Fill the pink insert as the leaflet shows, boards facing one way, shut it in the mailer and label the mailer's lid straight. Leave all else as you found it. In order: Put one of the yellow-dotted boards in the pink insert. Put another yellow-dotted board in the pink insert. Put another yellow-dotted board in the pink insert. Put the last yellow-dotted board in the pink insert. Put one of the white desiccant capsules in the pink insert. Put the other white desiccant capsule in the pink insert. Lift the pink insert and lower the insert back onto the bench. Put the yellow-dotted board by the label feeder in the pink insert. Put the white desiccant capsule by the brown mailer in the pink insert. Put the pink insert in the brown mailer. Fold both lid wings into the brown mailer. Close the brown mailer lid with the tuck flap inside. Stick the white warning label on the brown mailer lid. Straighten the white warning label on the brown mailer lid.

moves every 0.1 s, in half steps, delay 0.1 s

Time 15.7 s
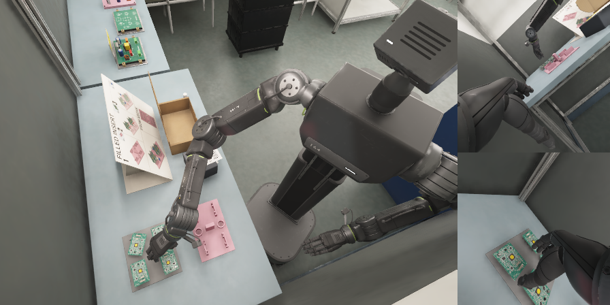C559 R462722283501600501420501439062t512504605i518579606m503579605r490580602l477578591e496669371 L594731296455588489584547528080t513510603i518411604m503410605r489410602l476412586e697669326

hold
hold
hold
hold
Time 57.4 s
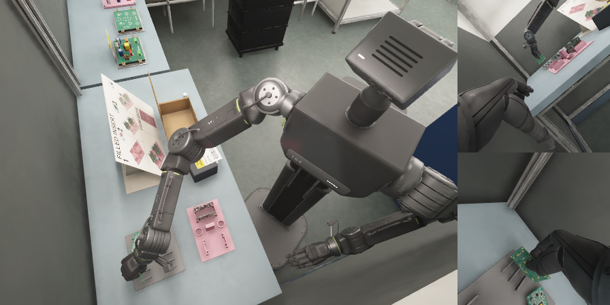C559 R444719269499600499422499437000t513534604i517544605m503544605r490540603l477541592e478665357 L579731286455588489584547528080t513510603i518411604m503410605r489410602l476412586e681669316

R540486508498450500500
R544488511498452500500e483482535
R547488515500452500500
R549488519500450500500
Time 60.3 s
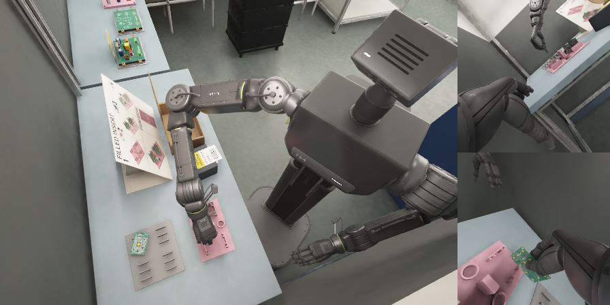C559 R500710298500600494548495413000t513534604i517544606m503544605r490540603l477541592e477650392 L585731289455589488584546528080t513510603i518411604m503410605r489410602l476412586e688669319

hold
hold
hold
hold
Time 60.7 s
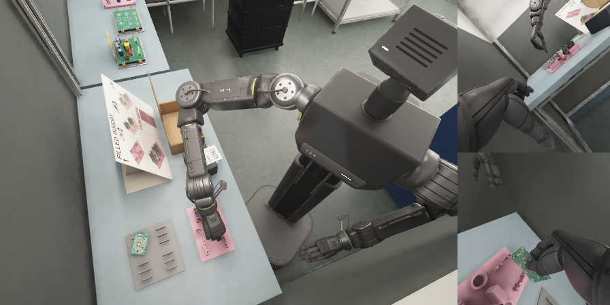C559 R504710300499600494548495413000t513534604i517544606m503544605r490540603l477541592e480651393 L589731290455588489584547528080t513510603i518411604m503410605r489410602l476412586e691669321

Ri500491496m500499499r500499499
hold
hold
hold
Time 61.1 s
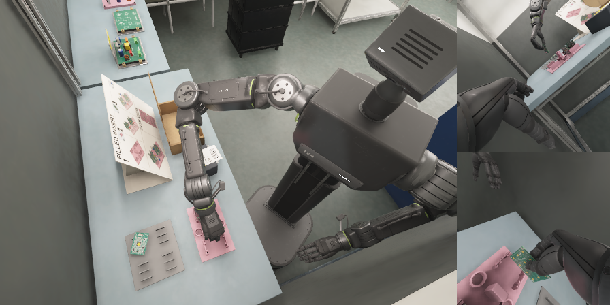C559 R504709300499600494548495413000t513534604i517544605m503544605r490540602l477541592e480651393 L589730291455588488584547528080t513510603i518411604m503410605r489410602l476412586e691669321

hold
hold
hold
R504520501
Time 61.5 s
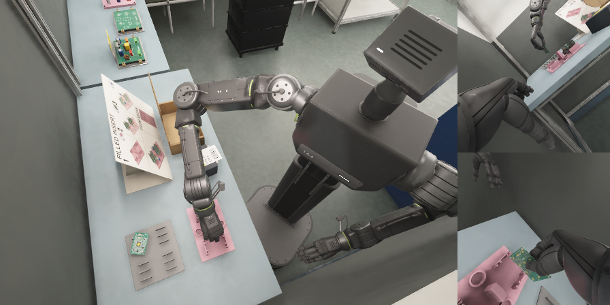C559 R503710300499600494548495413000t513534604i518544605m503545605r489541602l477541592e480651393 L588731290455588488584547528080t513510603i518411604m503410605r489410602l476412586e691669321

R504542499
R502556500
R502554500
R502536502
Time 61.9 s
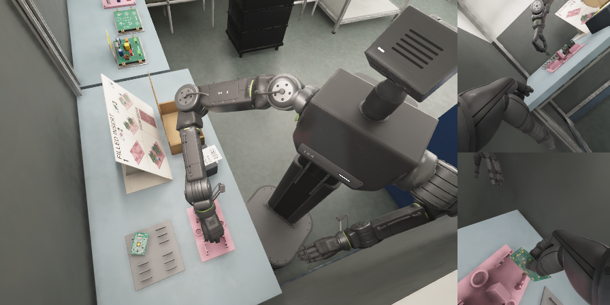C559 R504715300499600494548495413000t513534604i518544605m503545605r489541602l477541592e480653392 L588731290455588488584547528080t513510603i518411604m503410605r489410602l476412586e691669321

hold
hold
hold
hold
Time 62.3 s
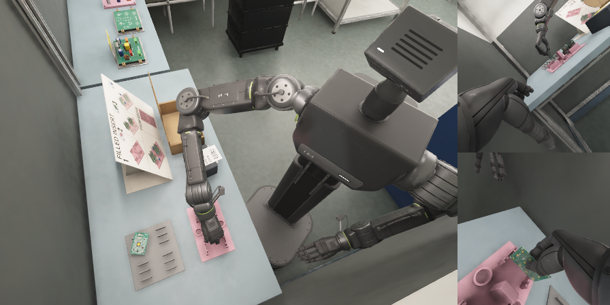C559 R504719300499600494548495413000t513534604i518544605m503545605r489541602l477541592e481655391 L588731290455588488584547528080t513510603i518411604m503410605r489410602l476412586e691669321

R500506500502500500500
R498514500506500497500
R498520498505500495500
R498524498505500495500
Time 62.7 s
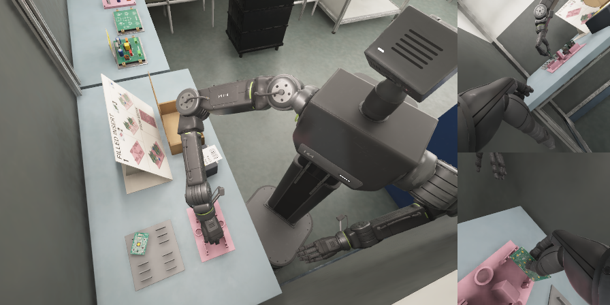C559 R503721300500600496548496412000t513534604i518544605m503545605r489541602l477541592e481655391 L588731290455588488584547528080t513510603i518411604m503410605r489410602l476412586e691669321

R500526500
R500530502
R500534502
R502538502
